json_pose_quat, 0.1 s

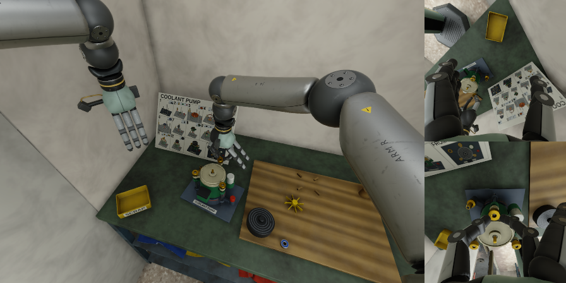R 626 -46 1038, -1 1 -100, -43 -90 -1, 15, tips 0 -17 145, 23 103 129, 0 16 147, -23 102 129. L 587 246 1225, -1 0 -100, 87 49 0, 126, tips 0 76 145, 23 -74 147, 0 -74 147, -23 -74 147. Base. Head -1 45. Camera 138 -1 1617, 70 -1 -71, -2 -100 0
{"right": {"position": [0.626, -0.046, 1.038], "rotation": [0.004, -0.975, 0.222, 0.005], "gripper": 0.015, "thumb": [0.000, -0.017, 0.145], "index": [0.023, 0.103, 0.129], "middle": [0.000, 0.016, 0.147], "ring": [-0.023, 0.102, 0.129]}, "left": {"position": [0.587, 0.246, 1.225], "rotation": [0.004, -0.504, -0.864, 0.001], "gripper": 0.126, "thumb": [0.000, 0.076, 0.145], "index": [0.023, -0.074, 0.147], "middle": [0.000, -0.074, 0.147], "ring": [-0.023, -0.074, 0.147]}, "base": [0.000, 0.000, 0.000], "head": [-0.019, 0.786]}

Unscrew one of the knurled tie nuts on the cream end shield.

{"right": {"position": [0.626, -0.046, 1.037], "rotation": [0.002, -0.895, 0.446, 0.003], "gripper": 0.016, "index": [0.023, 0.102, 0.129], "ring": [-0.023, 0.101, 0.130]}}
